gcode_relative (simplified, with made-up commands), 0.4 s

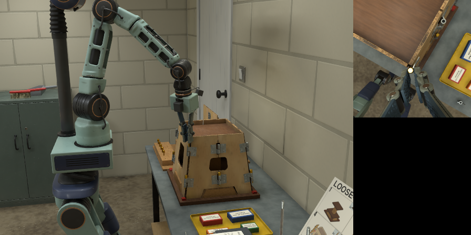R 399 -29 279, 10 13 -99, 71 -71 -2, 11. Base. Camera 115 -1492 742, 16 96 -25, 99 -17 -2

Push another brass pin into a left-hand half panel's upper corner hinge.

G91 G1 X-1.4 Y-1.2 Z-8.3 A0.0 B0.0 C0.0 S0.0
